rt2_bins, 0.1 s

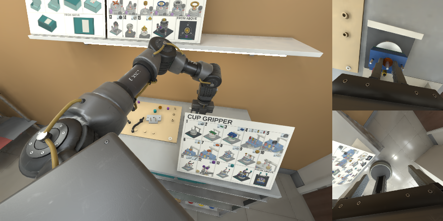R 528 -289 376, 0 0 -100, 0 -100 0, 110. L 601 253 99, 0 0 -100, 56 -83 0, 26. Base. Head 44 44. Camera 110 56 638, 52 49 -70, 69 -73 0

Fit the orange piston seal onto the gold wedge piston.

0 128 128 128 128 128 128 0 128 128 128 128 128 128 159 128 128 128 128 128
